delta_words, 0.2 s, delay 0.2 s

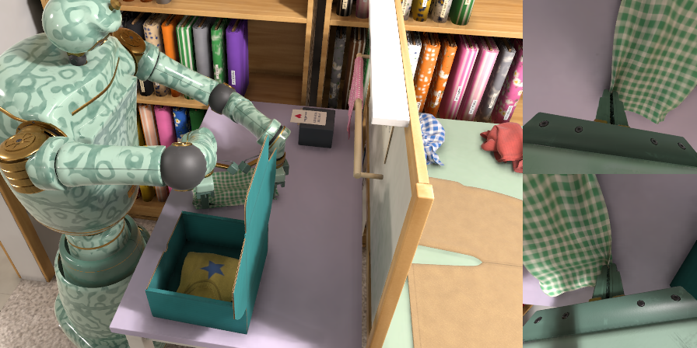R -158 929 923, -1 100 -1, 22 -1 -98, 2. L 28 929 964, -2 100 2, -23 -2 97, 3. Base. Camera 944, 0 66 75, 100 0 0

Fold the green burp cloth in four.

R left 1 up 15 away 2 tipaway 0 open 2 L left 1 up 14 away 4 tipaway 0 open 2 B500500500
